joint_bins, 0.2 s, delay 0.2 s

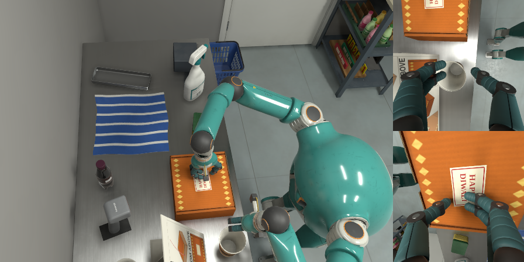R joints 130 51 -74 84 115 -104 66, 500 -75 92, -15 1 -99, 99 -1 -15, 25, tips 0 -23 145, 12 19 146, -12 19 145. L joints 124 81 -52 117 -62 95 -109, 421 153 169, 14 -26 -95, -99 1 -15, 46, tips 0 32 145, 12 -31 146, -12 -31 146. Torso joints 368. Base. Camera 698 478 1307, -13 -51 -85, -99 13 7

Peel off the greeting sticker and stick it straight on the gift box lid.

128 127 128 126 128 127 127 67 128 128 128 128 129 128 128 128 128 128 128 128 128 128 128 128 94 128 128 128 128 128 128 128 128 128 128 128 128 128
